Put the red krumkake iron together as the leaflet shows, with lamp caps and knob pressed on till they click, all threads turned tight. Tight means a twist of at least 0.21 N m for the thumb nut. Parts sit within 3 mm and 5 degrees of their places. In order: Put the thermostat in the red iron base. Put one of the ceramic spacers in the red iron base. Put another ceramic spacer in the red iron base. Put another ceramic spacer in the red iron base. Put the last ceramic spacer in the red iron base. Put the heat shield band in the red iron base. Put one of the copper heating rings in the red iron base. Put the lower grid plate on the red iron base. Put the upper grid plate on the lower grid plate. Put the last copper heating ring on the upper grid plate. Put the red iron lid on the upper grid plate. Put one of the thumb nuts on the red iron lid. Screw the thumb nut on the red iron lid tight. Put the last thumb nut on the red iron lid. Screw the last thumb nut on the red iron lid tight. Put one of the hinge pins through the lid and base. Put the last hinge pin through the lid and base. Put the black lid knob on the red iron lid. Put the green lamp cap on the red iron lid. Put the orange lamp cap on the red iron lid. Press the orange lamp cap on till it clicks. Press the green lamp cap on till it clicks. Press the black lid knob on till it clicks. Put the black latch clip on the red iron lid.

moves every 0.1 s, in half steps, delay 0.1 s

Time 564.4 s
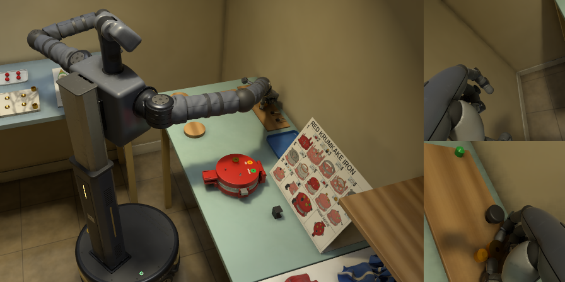C541 R576821686500600500554500584013t517527605i518565607m507544572r490540565l479539557e537746595 L402776741500600500422500437042t515493618i515414620m507457574r490460566l479461559e311742693

Rt500508498i501491497m500500497r500500497l501501498
Rm500500497r500500497l501501498
Ri502490497m500500497r500500497l501501498
R500498500m500500497r500500497l500500498
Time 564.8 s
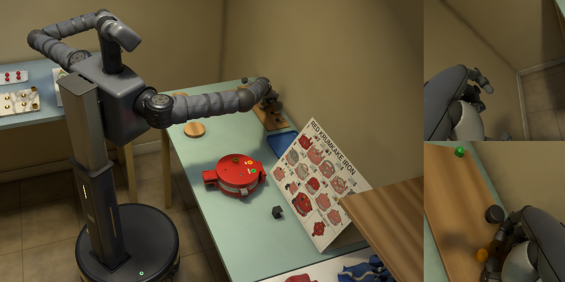C541 R576821686500600500554500584011t517528606i518564607m507544568r490540561l479540555e537746595 L402776741500600500422500437042t515493618i515414620m507457574r490460566l479461559e311742693

R500486500
R500472500m500500497r500501497l500500498e502478497
R500460500
R500454497
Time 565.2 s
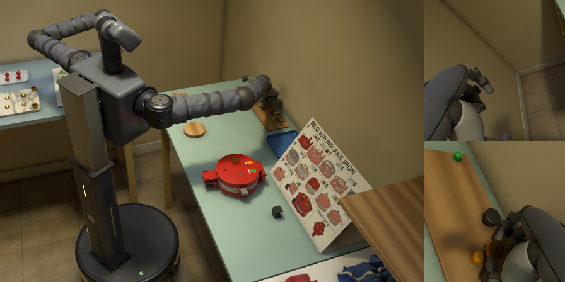C541 R576817686500600500554500584011t517528606i518564608m507544565r491540558l479540553e537744594 L402776741500600500422500437042t515493618i515414620m507457574r490460566l479461559e311742693

R498460499i501490495m500501498r499501499l500501499
R501472498
R500488500499500502500
Rr500501499l500501499
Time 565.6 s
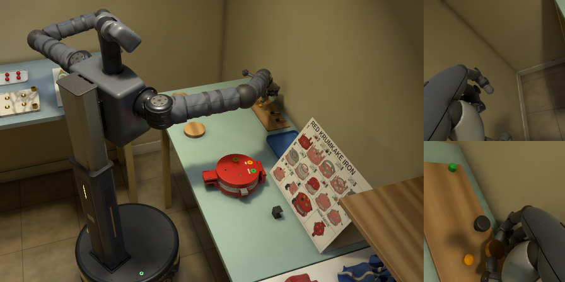C541 R576810686500600500554500584012t517528607i518564608m507545563r490541557l478541551e538740593 L402776741500600500422500437042t515493618i515414620m507457574r490460566l479461559e311742693

hold
hold
R500498500 B499500499
B491500493
B476500483
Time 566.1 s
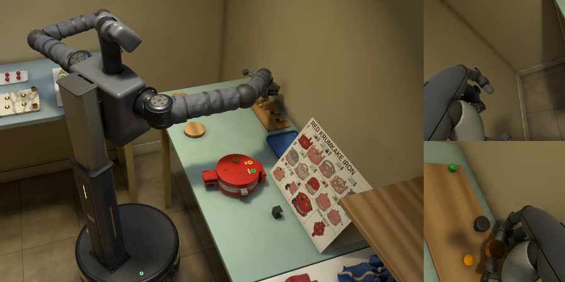C541 R576810686500600500554500584012t517528607i518564608m507545563r490542556l478542551e537739593 L402776741500600500422500437042t515493618i515414620m507457574r490460566l479461559e311742693

B461501472
R495490487 L493492488 B451502464
L496492488 B447502461
B450502465
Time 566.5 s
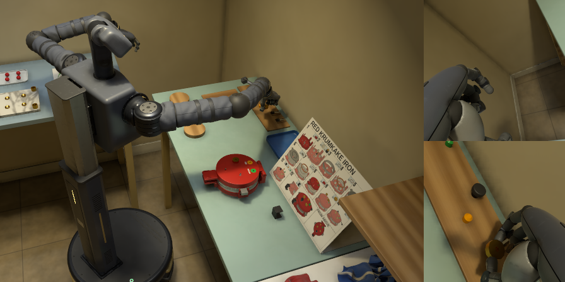C541 R573810663500600499560501580012t517528607i518564608m507545563r490542556l478542551e527739572 L404776730500600500418500443042t515493618i515414620m507457574r490460566l479461559e309742690

B460501472
L503506508 B475501483
R502506510 L501506507 B491500492
L502504505 B500500487
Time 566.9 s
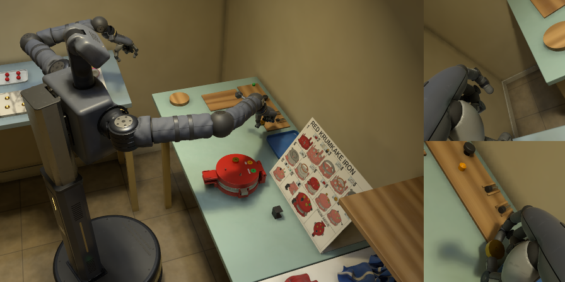C541 R566809634500600500567500574012t517528607i518564608m507545563r490542556l478542551e514739548 L404776716500600501413501450042t515493618i515414620m507457574r490460566l479461559e307742685

B501500474
R504502495 L504500500 B500500464
B500500471
hold
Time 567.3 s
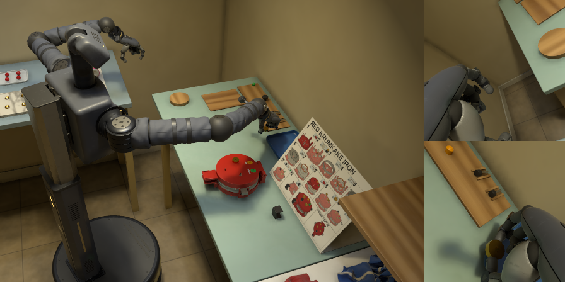C541 R570810623500600500571501570012t517528607i518564608m507545563r490542556l478542551e512739540 L414777716500600500410500456042t515493618i515414620m507457574r490460566l479461559e314742689

R497498507
hold
hold
hold
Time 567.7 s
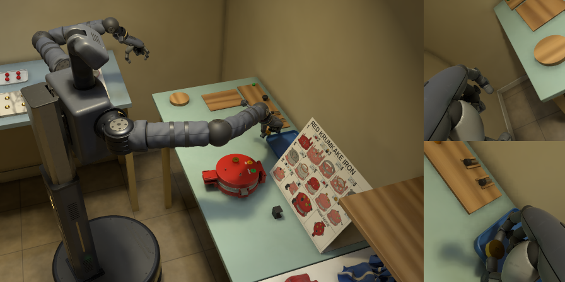C541 R571809619500600500573500568012t517528607i518564608m507545563r490542556l478542551e511740537 L417776714500600500409500458042t515493618i515414620m507457574r490460566l479461559e317742691

hold
hold
hold
R495498492500492500500
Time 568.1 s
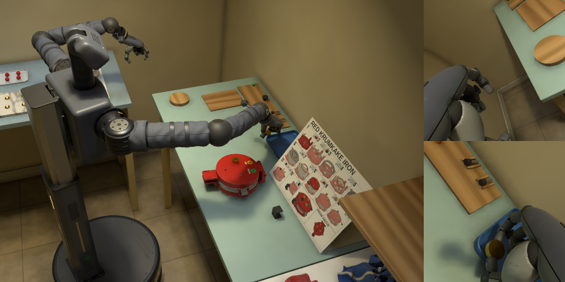C541 R571810619500600500573500568012t517528607i518564608m507545563r490542556l478542551e511740538 L417776714500600500409500458042t515493618i515414620m507457574r490460566l479461559e317742691

R489494479500484500500
R484492464500476500500
R480490456500470500500
R477490453500464500500
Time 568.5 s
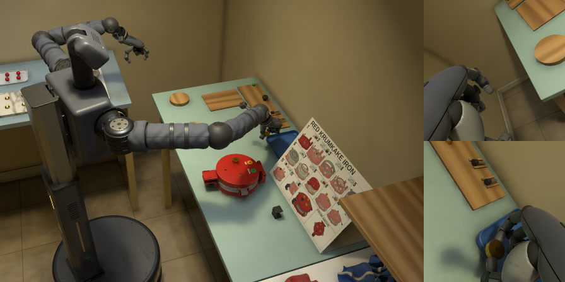C541 R569809615500600500565500576012t517528607i518564608m507545563r490542556l478542551e512740532 L417776714500600500409500458042t515493618i515414620m507457574r490460566l479461559e317742691

R475488454500462500500
R476488452499462502500
R476488450499464502500
R476490450500464500500
